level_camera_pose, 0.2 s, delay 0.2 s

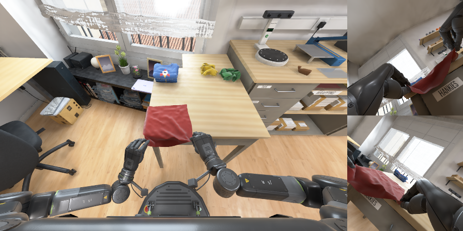R 90 517 246, -20 77 61, -23 -64 73, 0, tips 13 41 125, 20 49 125, 4 49 125, -13 47 122, -28 48 109. L -134 546 244, 33 31 89, -11 95 -29, 0, tips 15 -38 126, 21 -51 126, 4 -48 125, -13 -47 121, -27 -49 110. Base. Head 0 49. Camera 1332, 0 80 60, 100 0 0
R522629312480577561477436573000t500500500i500500500m500500500r500500500l500500500 L467636311533531589489595471000t500500500i500500500m500500500r500500500l500500500 B500500500 E500500

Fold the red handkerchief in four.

Rt504519493i500490496m500495498 L466636311533535588488594467000t502475490i498512495m500506497
